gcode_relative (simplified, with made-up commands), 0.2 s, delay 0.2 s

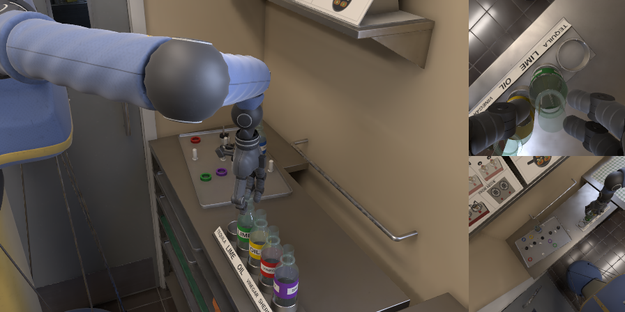R 583 -388 190, 3 3 -100, 71 71 4, 36, tips 0 -29 176, 15 30 178, -15 29 178. Base. Camera 197 -1327 919, 30 81 -50, 94 -35 0

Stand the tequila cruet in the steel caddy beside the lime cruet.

G91 G1 X10.3 Y23.1 Z19.9 A0.1 B-1.2 C-1.4 S36.7
